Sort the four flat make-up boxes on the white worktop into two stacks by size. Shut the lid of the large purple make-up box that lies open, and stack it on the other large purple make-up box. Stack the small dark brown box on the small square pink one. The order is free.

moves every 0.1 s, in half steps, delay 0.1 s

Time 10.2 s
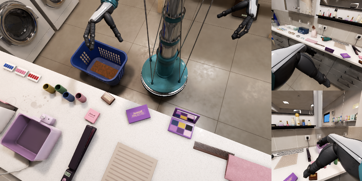C567 R464613346518564426417469453096t515488623i521606624m504606625e418554408 L588634376427564477466496594096t515512623i521394624m504394625e642584475

hold
R510504495500498502500t500506501i500494501m500494500
R525508485502496502500t500511501i500489501m500488500
R543516471504492504500t500511501i500488501m500488500
R562524461507488505500t500512500i500488500m500488500
R577528451507484507500t500512500i500489500m500488500
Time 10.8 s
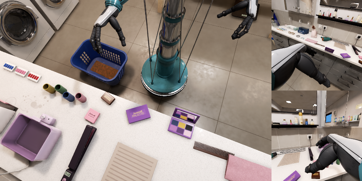C567 R471615342520566428420468449080t515499624i521594626m504595625e420559408 L588634376427564477466496594096t515512623i521394624m504394625e642584475

R589532446509482507500t500512500i500489500m500488500
R592534442509480509500t500513500i500489500m500488500
R594534441509480509500t500504500i500498500m500499500
R594534441509480509500t501516498i500491499m500496499
R594534441511480507500t500501500i500497500m500496500
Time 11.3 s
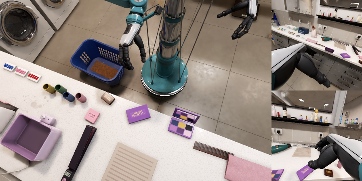C567 R495624327525573436431467435051t515514624i521580626m504581625e434578404 L588634376427564477466496594096t515512623i521394624m504394625e642584475

R594534441511480507500t500502500m500498500
R592534442509482509500t501512498i500490498m500493499
R592536442509480509500t500499500i500500499m500499500
R592538442511478509500i500502500m500499500e570520440
R588546444511480509500
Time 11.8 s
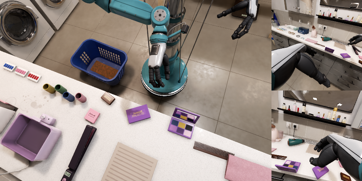C567 R520634312529580447447468422035t516523624i521572624m504575625e454590392 L589634376427564477466496594096t515512623i521394624m504394625e642584475

R583556449509484507500
R575568454507486507500
R568576458507486507500
R557572466507488505500
R543562473506490503500
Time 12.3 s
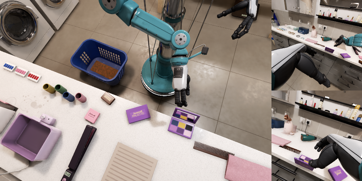C567 R540651300529586457461470413043t515518624i521576625m504576625e475594380 L589634376427564477466496594096t515512623i521394624m504394625e642584475

R526544481504494502500
R513524491
R504510498
R500504500500498500500
R500500500
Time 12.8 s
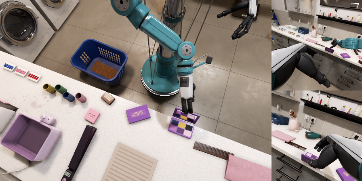C567 R545659297530587460464472411043t515518624i521576625m504576625e486593376 L589634376427564477466496594096t515512623i521394624m504394625e642584475

hold
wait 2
L500504500
Re494508497 L500508500e496510502
Re490514497 L500514500e494518503
R500498500e486522498 L500520500e496524502
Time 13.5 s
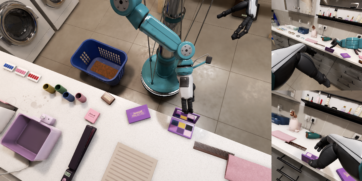C567 R546658297530587460465471411043t515518624i521576625m504576625e486594376 L589635376427564477466496594096t515512623i521394624m504394625e642584475

Re486524498 L500524500e496528502
Re484530498 L500530500e496534502
Re484534498 L498534500e496538502
Re483536496 L500538500e496540502
Re483536496 L500540500e496542502
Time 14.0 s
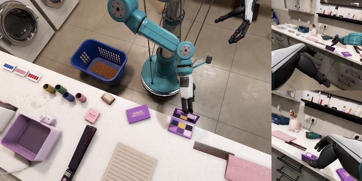C567 R545658297530587460465472411043t515518624i521576625m504576625e482601375 L589642376427564477466496594096t515512623i521394624m504394625e641592476

Re485538494 L500542500e496544500
Re485538494 L500544500e496544500
Re487538493 L500544500e496544500
Re489538493 L500544500e498544500
R500500500e489538493 L500544500e498544500
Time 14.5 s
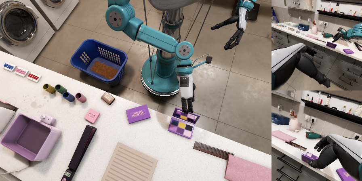C567 R545658297530587460465471411043t515518624i521576625m504576625e477611374 L589653376427564477466496594096t515512623i521394624m504394625e640603476

Re491538491 L500542500e496544502
Re491538491 L500538500e496544502
Re493536491 L500534500e498540502
Re495530492 L500530500e498534502
R500502500e497524492 L500526500e496528502
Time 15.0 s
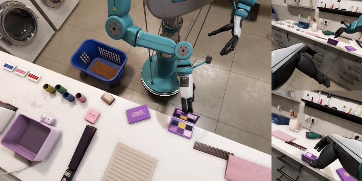C567 R546658297530587460465471411043t515518624i521576625m504576625e475621372 L588664376427564477466496594096t515512623i521394624m504394625e639615476

Re499518494 L500520500e496522500
L500516500e498516500
L500510500e498510500
hold
hold
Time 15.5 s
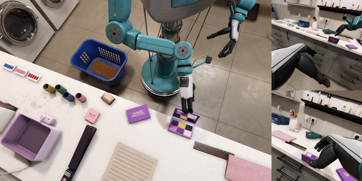C567 R545658297530587460465471411043t515518624i521576625m504576625e474625371 L589669376427564477466496594096t515512623i521394624m504394625e639620477

hold
hold
R502496496498500498500
R505486489491500495500
R510474483485500490500
R514464480478500484500
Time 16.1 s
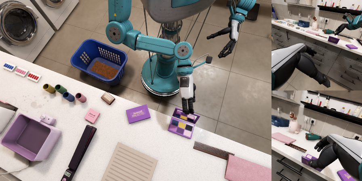C567 R546656295532584457464469412043t515518624i521576625m504576625e474625370 L589669376427564477466496594096t515512623i521394624m504394625e638620477

R518452478474498481500
R524442477469494477500
R528432479465488474500
R533424484461484472500
R538418494459480470500
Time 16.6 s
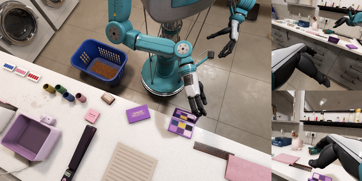C567 R553640289550562440461454420043t515518624i521576625m504576625e474625371 L589669376427564477466496594096t515512623i521394624m504394625e638620477

R545416507461472470500
R551418521461464474500
R554424534463458478500
R558438548468454481500
R559454560475448489500e494498499
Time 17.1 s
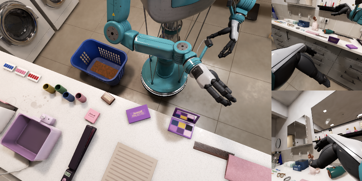C567 R567618294579526444471436429043t515518624i521576625m504576625e472624370 L588669376427564477466496594096t515512623i521394624m504394625e638620477

R558476568482444498500e494500501
R554498573489446507500e492498501
R546522571494448519500e492496497
R537544566501454528500e492496497
R528562555508462535500e494496497
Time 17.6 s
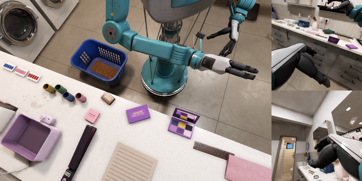C567 R581617313595527483509428432043t515518624i521576625m504576625e471624370 L589669376427564477466496594096t515512623i521394624m504394625e639620477

R519570542512472541500e498498498
R509574527515482547500e504502502
R501572512517496546500e511506507
R492564497519510544500e515510510
R480556482519522542500e517512512
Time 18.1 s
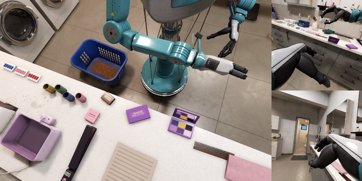C567 R584637322579562504545448427043t515518624i521576625m504576625e471624370 L589669376427564477466496594096t515512623i521394624m504394625e639620477

R466546467516532540500e520512514
R457538456514542535500e520512514
R448528449509550529500e520510514
R440518448507554523500e520510514
R434508451506554519500e518508514
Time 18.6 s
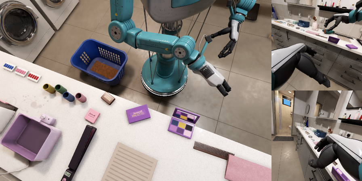C567 R572648311555583491528471408043t515518624i521576625m504576625e476627374 L589669376427564477466496594096t515512623i521394624m504394625e638620477

R433500455504554514500e517508512
R435494461501554510500e515508510
R438490469499550506500e513506509
R443488476496544504500e511506509
R452488481496536502500e511504509
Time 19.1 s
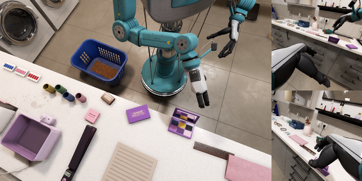C567 R554647300538588470485474405043t515518624i521576625m504576625e480629377 L589669376427564477466496594096t515512623i521394624m504394625e638620477

R460490486496530500500e509504507
R471492491496522500500e506502503
R481496494498514500500
R492496497
hold
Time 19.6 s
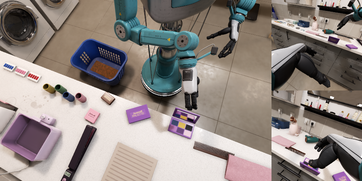C567 R546645297530587461465472411043t515518624i521576625m504576625e481630378 L589669376427564477466496594096t515512623i521394624m504394625e638620477

hold
R500504500
R500516498t500506500i500494500m500494500
R497530494t500511500i500489500m500489500
R497546492t500508499i500495499m500498499
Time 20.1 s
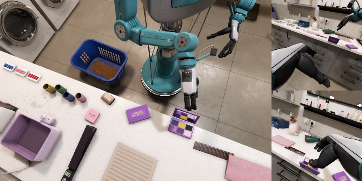C567 R545647296530587461465472411038t515520624i521573625m504573625e481630379 L589669376427564477466496594096t515512623i521394624m504394625e639620477

R495558490500502502500t500499500i500499500m500499500
R493562491t500502500i500497500m500496500
R495562489t500501501i500497501m500497501e496500504
R493560487t500503500i500496500m500496500e498500500
R492554485t500503500e502500500
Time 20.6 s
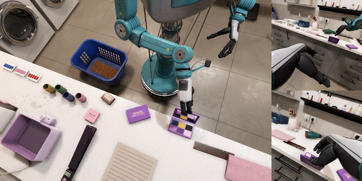C567 R544662294529587460464471411025t515526624i521566625m504567625e481631381 L589669376427564477466496594096t515512623i521394624m504394625e638620477

R495546487t501515496i500490497m500494498e504500500
R497534488t500501500i500499500m500499500e504498498
R497520494t500504499i500497500m500498500
Rt499494502i500504502m500502501
hold
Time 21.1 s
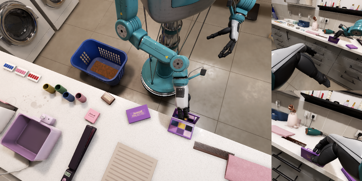C567 R543671291529587460464471411015t516533623i521562625m504564625e482631380 L589669376427564477466496594096t515512623i521394624m504394625e638620477

hold
R500500500i500501500
Rt500505500i500494500m500495500
Rt500506500
Ri500493500m500495500
Rt500505500i500493499m500495500
Rt500505500i500493499m500495500
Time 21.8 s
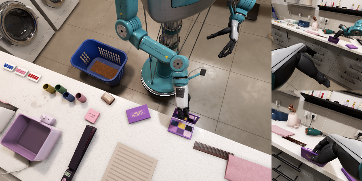C567 R543671291529587460464471411010t515534625i521558626m504560625e482631380 L589669376427564477466496594096t515512623i521394624m504394625e638620477

Rt500505500i500494500m500495500
Rt500500499i500499500m500495500
Rt500500499i500500499m500495500
Rt500506498i499494498m500499499
Rt501512497i499493497
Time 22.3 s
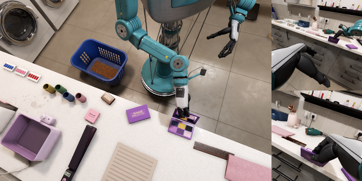C567 R543671291529587460464471411004t515535625i521553627m504554626e482631380 L589669376427564477466496594096t515512623i521394624m504394625e638620477

Rt501516496i499492497m500499498
Ri499491497
R500500496504500498500t501513496m500496498
R497498490513500495500
R492496485521500492500i500490496
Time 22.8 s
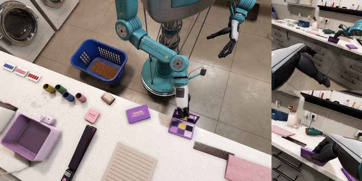C567 R543671291530587461464472411002t515538625i521553626m504555625e482631380 L589669376427564477466496594096t515512623i521394624m504394625e638620477

R492494481529500489500
R490496479533500486500
R492496479533500486500
R492498479533500488500
R492500479533500488500
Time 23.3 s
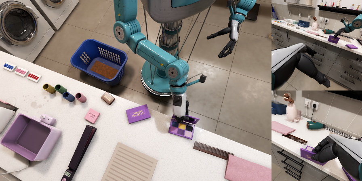C567 R541670287539591483463499407002t515537625i522553626m504555625e482627372 L589669376427564477466496594096t515512623i521394624m504394625e638620477

R490500479533500486500
R490502479533500486500
R492502481531500489500
R494504483527500489500
R497502488517500492500
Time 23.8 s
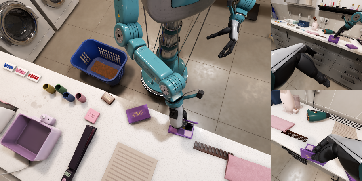C567 R539670282549587510464530412002t515537625i522553626m504555625e484621361 L588669376427564477466496594096t515512623i521394624m504394625e638620477

R497500494508500497500
hold
hold
hold
R499502492496496500500t501506498i499496498m500498499
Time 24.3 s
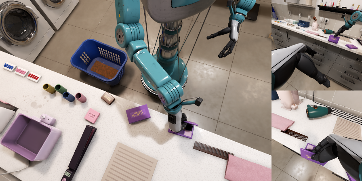C567 R539670281552584517465539415002t515537625i522553626m504555625e486618358 L588669376427564477466496594096t515512623i521394624m504394625e638620477

R496504486492492503500t499500500i500499500m500499500
R496506482488490503500t500499500i500501500m500501500
R494510481486490504500t500499500i500501500m500502500
R494510479483492506500t500498500i500502500m500503500
R493512477477496509500t500498500i500503500m500504500
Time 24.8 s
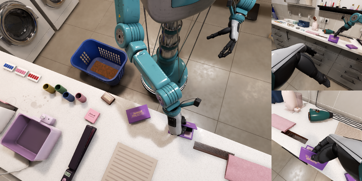C567 R538672277549586513471530409006t515535625i522555626m504556625e485617357 L589669376427564477466496594096t515512623i521394624m504394625e638620477

R493516475469500509500t500492499i500514500m500509500
R491518475467500510500t500486499i500518498m500513500
R491520477465500510500t501481498i499520497m500516500
R494522481465500510500t500483500i499515499m500517501
R496522486469500509500t500490500m500511500
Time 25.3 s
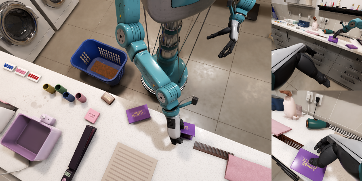C567 R535677270540591489471501404040t515519624i521575624m504572625e486620360 L589669376427564477466496594096t515512623i521394624m504394625e638620477

R497518490477502507500i500503501
R499512494486500504500
hold
Rt500501500
hold
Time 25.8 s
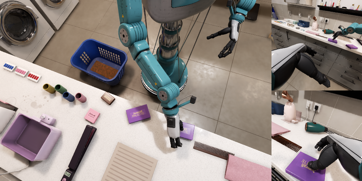C567 R535680267537590476471486405053t515513624i521580625m504581625e488622363 L589669376427564477466496594096t515512623i521394624m504394625e638620477

hold
R500502500
R500506500
R500508500
R500510500
R500500500
hold
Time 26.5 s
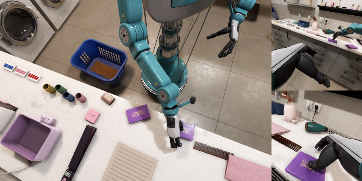C567 R535680267537590476471486405052t516514624i521580625m504581625e489622363 L588669376427564477466496594096t515512623i521394624m504394625e638620477

hold
hold
hold
hold
R500484500
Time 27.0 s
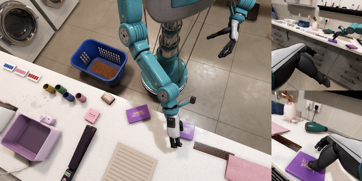C567 R535680267537590476471486405052t515513624i521580625m504581625e488622363 L589669376427564477466496594096t515512623i521394624m504394625e638620477

R500472502
R503478508501500494500
R504494516505500487500
R506500521508498481500
R507500525510496477500
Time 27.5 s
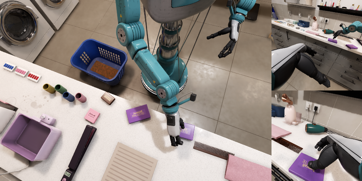C567 R535676269542588478470490405052t515513624i521580625m504581625e486623364 L589669376427564477466496594096t515512623i521394624m504394625e639620477

R507500523508496479500
R504500518506498483500
hold
hold
R500500500
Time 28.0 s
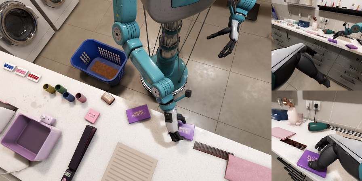C567 R537676274554582483472499404052t515513624i521580625m504581625e481624367 L589669376427564477466496594096t515512623i521394624m504394625e639620477

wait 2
Rt500499500i500501500m501499500
Rt500494501i499508501m501490497
Rt500485501i497516501m501471480
Rt500479500i495521499m501465461
Rt500481498i495516498m502475456
Ri497510498m501490473
Rm501500487
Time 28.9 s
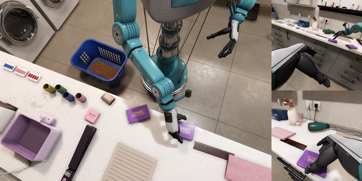C567 R537676274554582483472499404065t515493624i517602625m505545589e481624367 L589669376427564477466496594096t515512623i521394624m504394625e638620477

Rm500500495
hold
hold
hold
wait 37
R500514500t500505501i499495502
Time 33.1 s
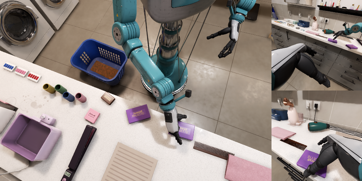C567 R537676274554582483472499404071t515488623i515606623m506543575e481624367 L589669376427564477466496594096t515512623i521394624m504394625e638620477

R502530500
R502540502i500495502
R502540502
R502530500
R502516500
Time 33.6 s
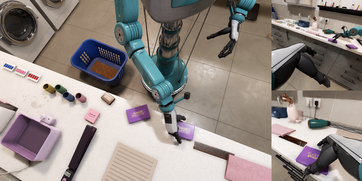C567 R537683274554582483472499404064t515493624i515600625m506543575e484624367 L589669376427564477466496594096t515512623i521394624m504394625e638620477

R500506500
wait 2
R500500500
hold
Rt500506500i500497500
hold
